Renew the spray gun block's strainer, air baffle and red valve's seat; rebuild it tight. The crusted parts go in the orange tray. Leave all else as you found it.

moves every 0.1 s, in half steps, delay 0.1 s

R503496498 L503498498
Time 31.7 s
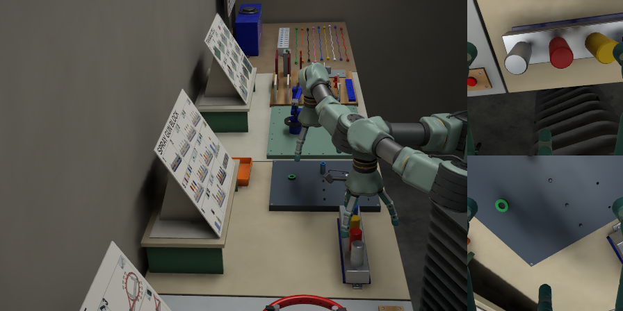C527 R552726692500600500531500405142t500418647i571541647m429541647e572682627 L573726588500600500469500595142t500582647i571459647m429459647e609667527

Re503488498
Re509462496
Re518432495
Re525414498
R502496499e528408503
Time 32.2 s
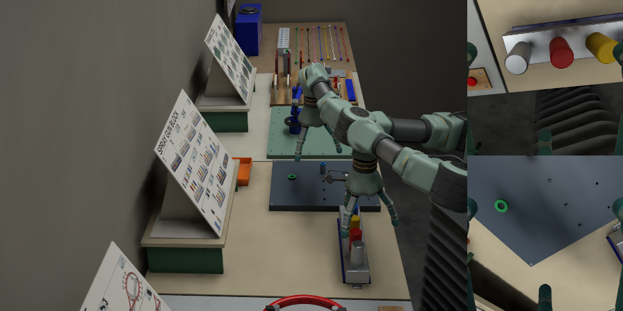C527 R552726692501600499531499405142t500418647i571541647m429541647e575673626 L573726588500600500469500595142t500582647i571459647m429459647e609667527

Re533406509
Re536406517
Re538406525
Re539408534
R503496498e541412543
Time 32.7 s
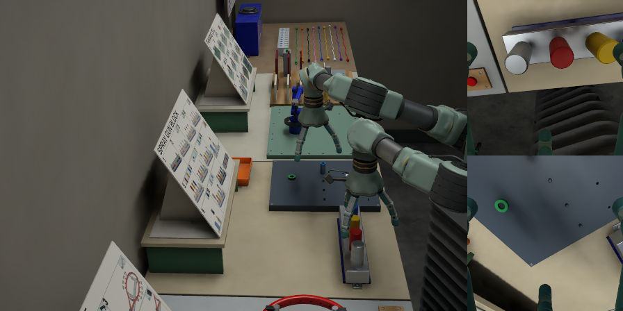C527 R552726692501600500531499405142t500418647i571541647m429541647e582653630 L573726588500600500469500595142t500582647i571459647m429459647e609667527

Re543416550
Re543422558
Re543428565
Re542434570
Re541442576
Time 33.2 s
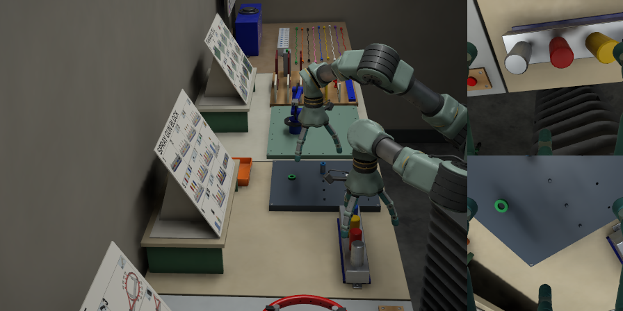C527 R552726692501600500531500405142t500418647i571541647m429541647e592636641 L573726588500600500469500595142t500582647i571459647m429459647e609667527

Rt500502500i499499500m501499500e541450579 Lt500498500i498501500m502501500
R507496486t500510500i492495500m509495500e533464553 L508498487500504500500t500490500i491505500m509505500
R511496466t500512500i490494500m510494500e525476512 L515496468500510500500t500488500i490506500m510506500
R524496431500498500500t500510500i491495500m509495500e520486455 L528496441500520500500t500490500i490506500m510506500
R535496395500494500500t500507499i491495499m509495499 L537496415501532502500t500493500i491505500m509505500
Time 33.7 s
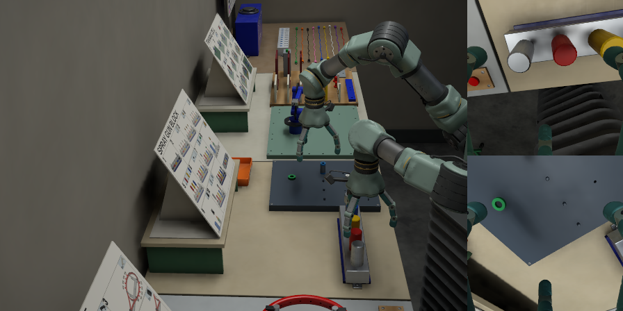C527 R553726688500600500531500405124t500430647i561535647m439535647e599628649 L574725584500600500473500596123t500570647i560465647m440465647e610667523

R545494362500492500500t500506500i491495500m509495500 L544498396500544500500t500494500i490506500m510506500
R551496343500490500500t500505500i491495500m509495500 L549496390500554500500t500495500i490506500m510506500
R556496335500490500500t500506500i490494500m510494500 L549496390500560500500t500494500i490505500m510505500
R558498334500488500500t500507500i490494500m510494500e572498377 L549496393500562500500t500493500i490506500m510505500
R551498353500490500500t500508500i490494500m510494500e570498403 L547496394500564500500t500492500i490506500m510506500
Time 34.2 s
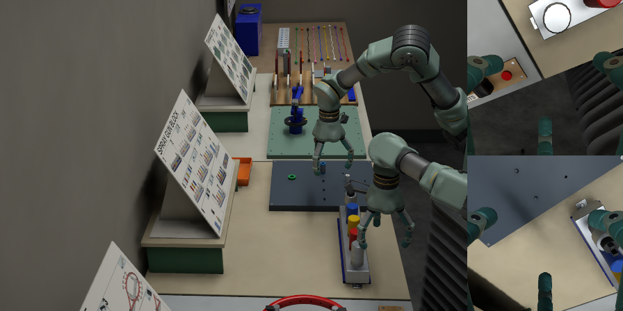C527 R563725658500600500537500407095t500440647i546527647m454527647e610625625 L583725563500600500509500600094t500560647i546474647m454473647e621665503

R535498402t500508500i490494500m510494500 L547498397500566500500t500491500i490506500m510506500
R520498451t500508500i490494500m510494500 L538498420499552498500t500491500i490506500m510506500
Rt500508500i489494500m510494500 L522498454499532498500t500491500i489506500m511506500
Rt500509500i489494500m511494500 Lt500490500i489506500m511506500
Rt500512500i495497500m505497500 Lt500488500i495503500m505503500
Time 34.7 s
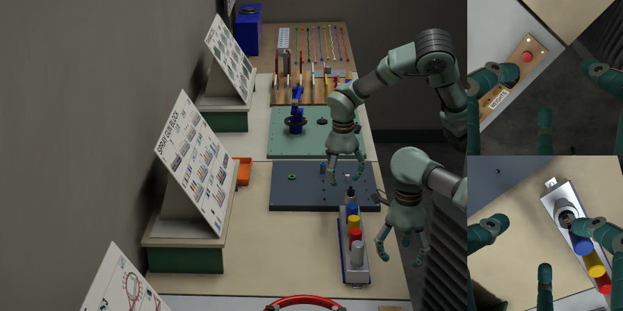C527 R567725645500600501540501408063t500453647i531518647m469518647e617625617 L589725548500600500540500592061t500546647i530483647m470482647e631665491

Rt500512500i496498500m504498500 Lt500488500i495503500m505503500
Rt500512500m502499500 Lt500488500
Rt500505499i490494497m510494497 Lt500494498i489506497m511507497
Rt500500499i499499500m501499500 Lt500499500i499500500m501501500
R504496502t500502500 L503496501t500498500
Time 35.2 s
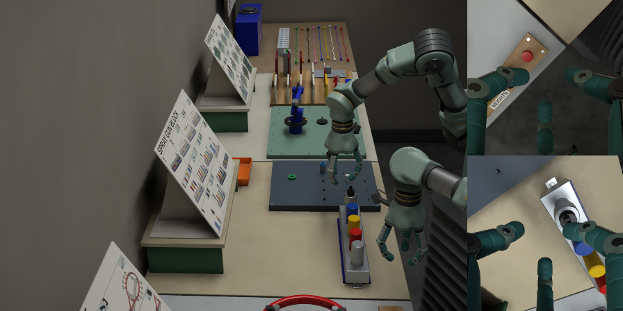C527 R567725645500600500540500408042t500466646i523513646m477513646e617625617 L589725548500600500540500592038t500532646i521487646m479488646e631665491

L504494502
hold
Ri501501500 Li501500500
hold
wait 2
R503498508
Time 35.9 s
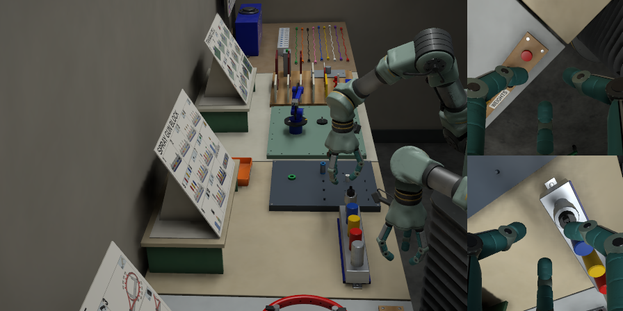C527 R567725645500600500540500408046t500469647i527516647m473515647e618625617 L590725548500600500540500592042t500530647i525485647m475486647e631665491

R504496517502504499500
R505494533504508495500
R507492550507514493500
R511490570511520491500e467520498
R515488584514526488500e462526494
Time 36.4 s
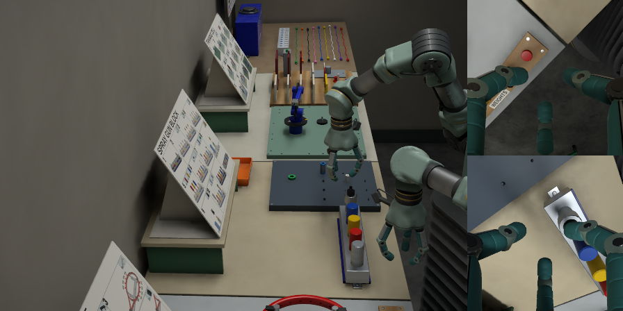C527 R568724652504600503534502406046t500469647i527516647m473515647e615625618 L590725548500600500540500592042t500530647i525485647m475486647e631665491

R523484595516532484500e454534492
R529476605519538482500e450538493
R539468613523544480500e446542495
R547458618527548479500e443548494
R553448616530552477500e441552494
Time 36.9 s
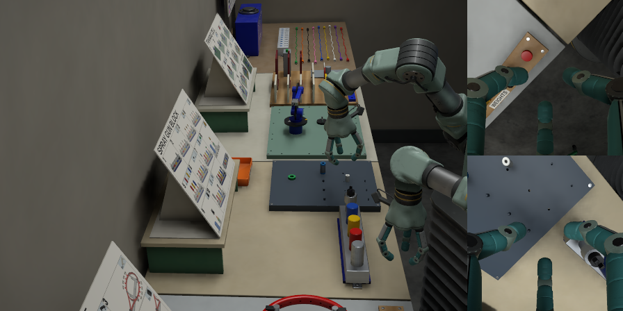C527 R574720673518597514509512401046t500469647i527516647m473515647e606632617 L589725548500600500540500592042t500530647i525485647m475486647e631665491

R559436610533554478500e441556494
R564424599536556478500e442560493
R568416587540558481500e445562493
R568408573543560481500e447564492
R567404557542560484500e450564493
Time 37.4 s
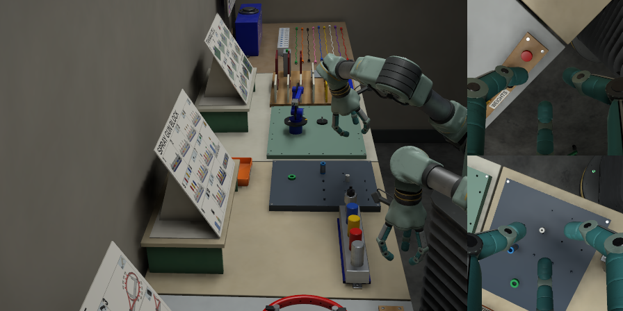C527 R587705693539588526474537411046t500469647i527516647m473515647e596643616 L589725548500600500540500592042t500530647i525485647m475486647e631665491

R563402540543558486500e452564493
R557404524544554490500e460562493
R550408510543550493500e464560493
R542414498542546494500e467558493
R535422491538542496500e471552496
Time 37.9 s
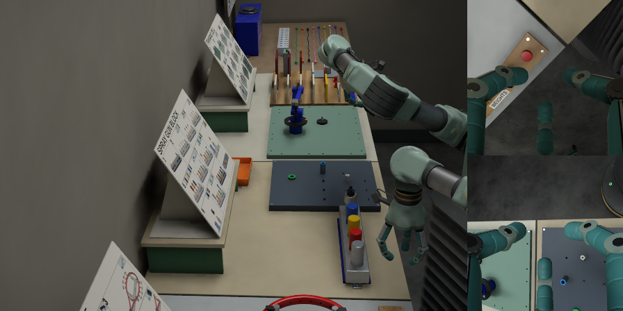C527 R598686699556577532449562441046t500469647i527516647m473515647e588654615 L589725548500600500540500592042t500530647i525485647m475486647e631665491

R527434487534536497500e474546498
R522446486529530500500e481538496
R517458486523522499500e484532498
R514468488517516501500e489524498
R509480492
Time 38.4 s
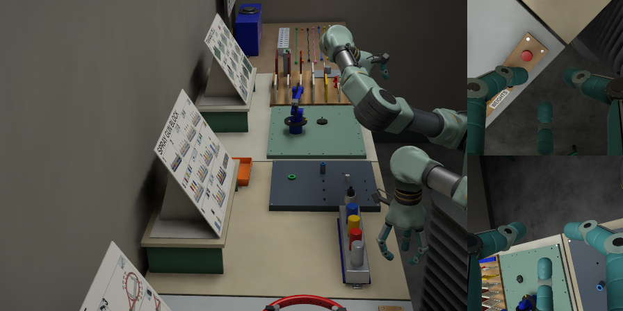C527 R603675696563569535440572466046t500469647i527516647m473515647e584661614 L589725548500600500540500592042t500530647i525485647m475486647e631665491

R505490497504506499500
hold
hold
R503498501
hold
hold
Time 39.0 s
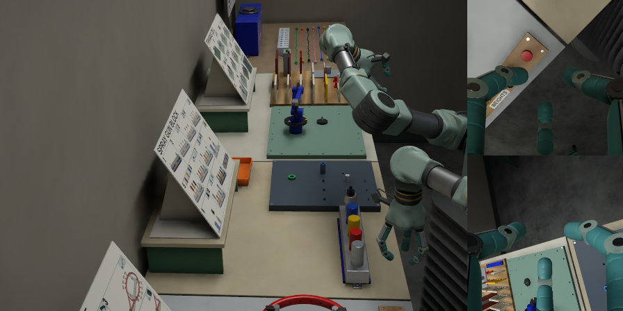C527 R603674695564568535439573469046t500469647i527516647m473515647e584662614 L589725548500600500540500592042t500530647i525485647m475486647e631665491

R504498499
R511494498503506498500
R522490493507516496500e497506502
R533484488512528489500e493508507
R545476482519540485500e491510508
R554468473526552478500e488514511
R560458464533560473500e484518513
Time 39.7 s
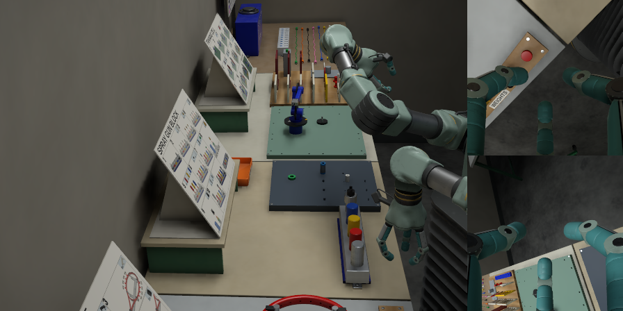C527 R608671693573562529440578484046t500469647i527516647m473515647e583663615 L589725548500600500540500592042t500530647i525485647m475486647e631665491

R560450457541568468500e484520516
R558442449548570463500e482522517
R552436444556572458500e482524519
R542432441563572453500e480526521
R531430438567568448500e480528521
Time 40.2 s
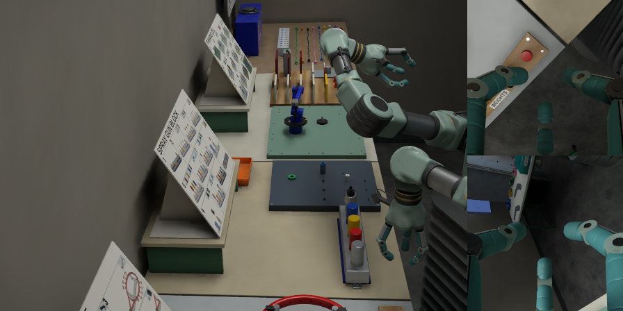C527 R620660682593537504464587535046t500469647i527516647m473515647e580667619 L589725548500600500540500592042t500530647i525485647m475486647e631665491

R518430437567564446500e480528521
R508434440566556444500e482526519
R498440443564550445500e483526518
R493446450558542447500e485526517
R488454457552534451500e485526517
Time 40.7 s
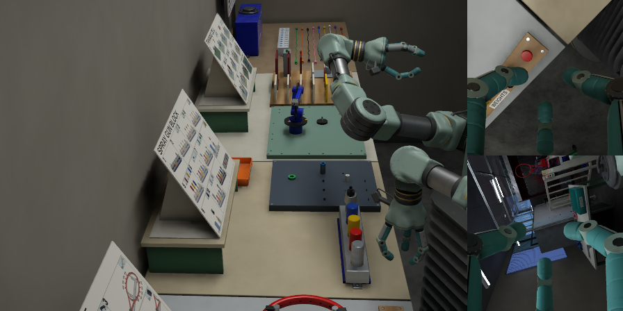C527 R622646669597506474516563576046t500469647i527516647m473515647e577670622 L589725548500600500540500592042t500530647i525485647m475486647e631665491

R489462466542526458500e487524513
R491470475533520466500e489520512
R493480483522514476500e491518508
R496488491e494512506
R499494496506504494500e497508502
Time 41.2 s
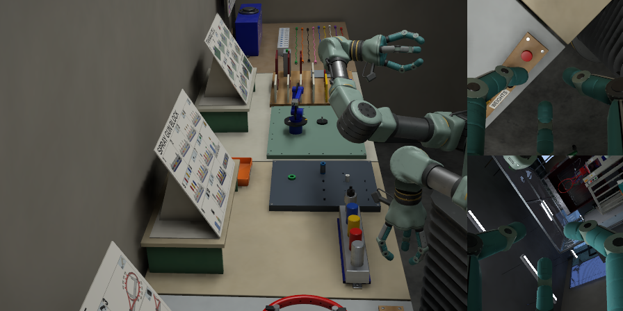C527 R620639663591490459542534584046t500469647i527516647m473515647e575673624 L589725548500600500540500592042t500530647i525485647m475486647e631665491

hold
hold
hold
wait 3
R507496500
R509494496503504501500
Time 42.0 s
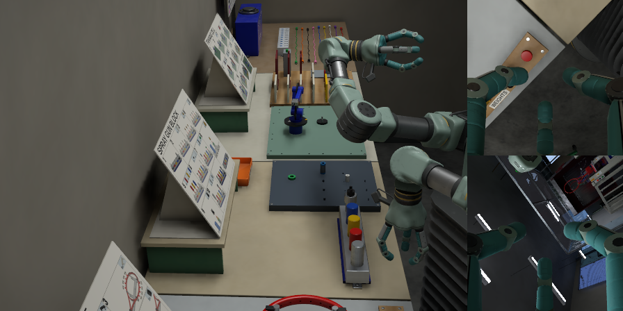C527 R619639662590489457544532584046t500469647i527516647m473515647e575672624 L589725548500600500540500592042t500530647i525485647m475486647e631665491

R514490493507506503500e493508514
R519486489511510502500e490510521
R523482484512514504500e488512525
R527480479515518504500e488508529
R530478473518522505500e487506535
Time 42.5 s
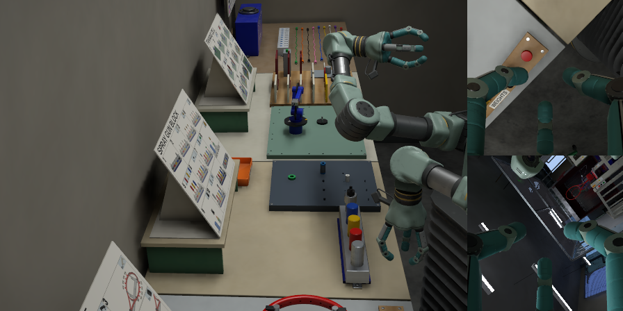C527 R622636659587494451549527583046t500469647i527516647m473515647e574672628 L589725548500600500540500592042t500530647i525485647m475486647e631665491

R533478466522524504500e487508538
R533478459525526505500e487506542
R533480452528530506500e487506545
R531484446528532506500e487506552
R530488437531536506500e487506557
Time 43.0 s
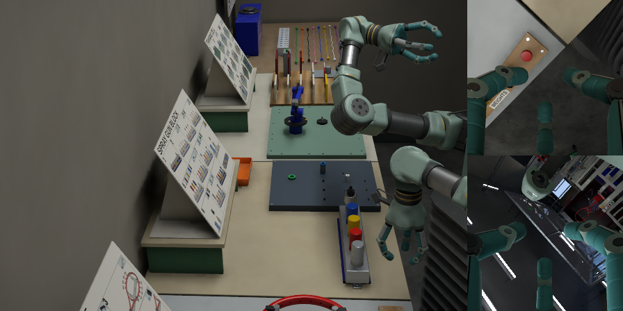C527 R628633651576507435563515576046t500469647i527516647m473515647e572671636 L589725548500600500540500592042t500530647i525485647m475486647e631665491

R525494430532538505500e488506558
R518500423537540504500e489508563
R509508417538540503500e490508564
R502516412540542502500e492508568
R493528411542544501500e493512572
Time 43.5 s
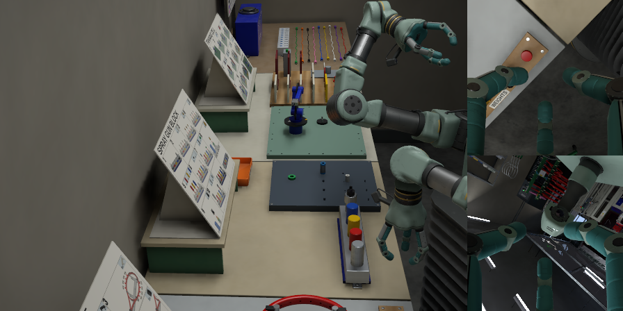C527 R630634635556528422581501558046t500469647i527516647m473515647e571671648 L589725548500600500540500592042t500530647i525485647m475486647e631665491

R483538410542544501500e495514571
R471550413543544500500e497514572
R462560417545544499500e498516573
R452570424545544499500e503512573
R446580433545544496500e504516574
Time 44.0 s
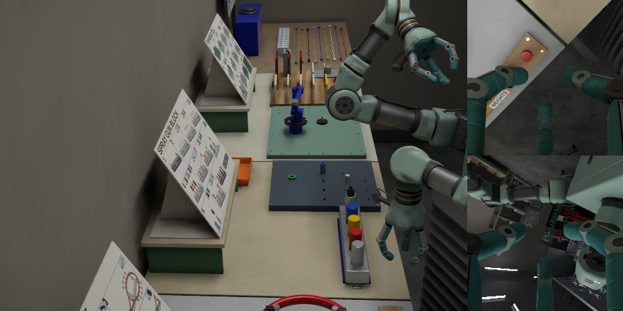C527 R623645617531553421595487529046t500469647i527516647m473515647e570673662 L589725548500600500540500592042t500530647i525485647m475486647e631665491

R439590442545544496500e506516573
R436600454546542493500e508518574
R432606466545540492500e510518573
R432612481544538490500e512522572
R434614491543538488500e513520570
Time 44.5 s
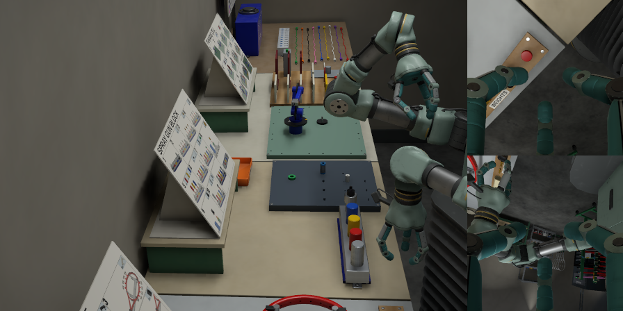C527 R609666608513576436597478495046t500469647i527516647m473515647e572676676 L589725548500600500540500592042t500530647i525485647m475486647e631665491

R437618503543536488500e517518568
R444618513540534488500e517520565
R449616524539530486500e518520560
R456612532536528486500e518522555
R462606537533526485500e519520554
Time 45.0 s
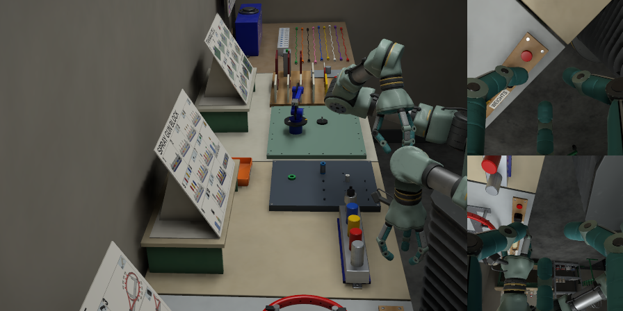C527 R597691611509590457591475466046t500469647i527516647m473515647e575680689 L589725548500600500540500592042t500530647i525485647m475486647e631665491

R472600541530524484500e519518547
R477592542529522486500e519516547
R485584542526520485500e518516541
R489576541523518487500e517514537
R494566538519516489500e516512530
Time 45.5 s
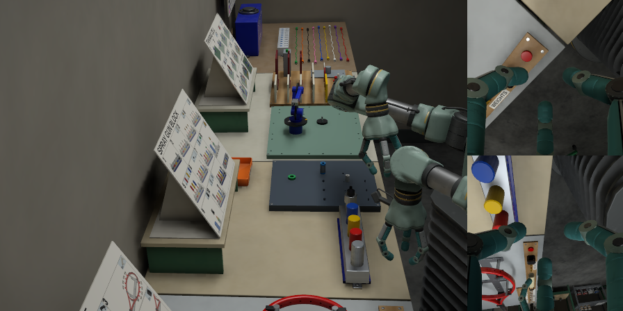C527 R592710620514595474581474448046t500469647i527516647m473515647e579683699 L589725548500600500540500592042t500530647i525485647m475486647e631665491

R497556536518514491500e513512527
R500546529513510491500e512510521
R501536523512508492500e508508516
R502526518508506494500e506508513
R503514512e504502507
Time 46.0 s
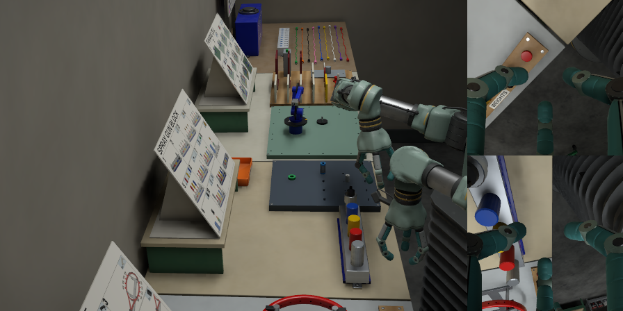C527 R591720626519597482575474440046t500469647i527516647m473515647e582685703 L589725548500600500540500592042t500530647i525485647m475486647e631665491

R503506505
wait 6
R503498498
hold
hold
hold
R502500477503504501500 L512498478500508500500
